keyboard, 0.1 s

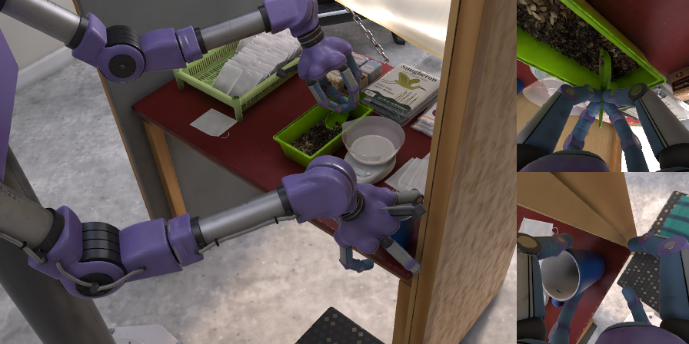R 170 918 726, 48 85 22, -76 53 -38, 123, tips 0 -76 179, 67 0 179, 0 67 179, -70 1 179. L 130 879 1124, 43 88 -22, -51 43 75, 5, tips 0 12 175, 13 -1 175, 3 -12 174, -10 1 173. Camera 969, -7 69 72, 99 10 0

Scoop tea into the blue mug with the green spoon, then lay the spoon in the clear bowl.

R> x4 index -2 0 0 middle 0 -2 0 ring 2 0 0 L> a5 f2 s4 k1 x5 thumb 0 2 1 index 2 0 2 middle -1 -2 2 ring -3 0 2
